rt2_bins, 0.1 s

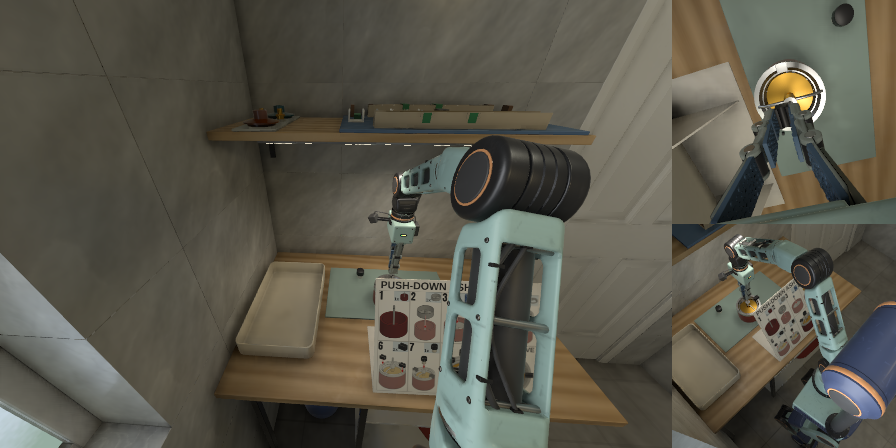R 551 -105 188, 0 0 -100, 99 -14 0, 15. Base. Camera 9 128 687, 85 -7 -52, -8 -100 0

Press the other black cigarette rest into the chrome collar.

0 130 136 118 128 128 128 255 128 128 128
